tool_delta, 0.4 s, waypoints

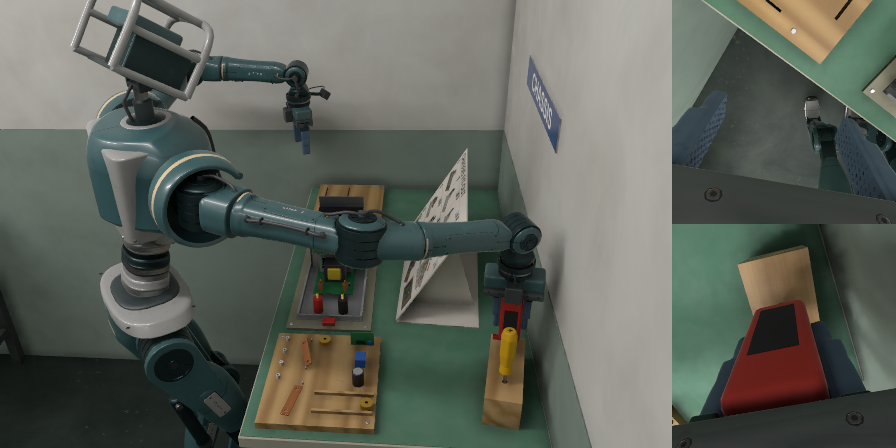R 310 854 1035, 2 100 4, 97 -1 -26, 42. L -132 780 1771, 0 100 0, 29 0 -96, 84. Base. Camera 995, -2 51 86, 100 4 0

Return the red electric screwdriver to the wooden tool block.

R500500502500500500518 L500500500 B500500500
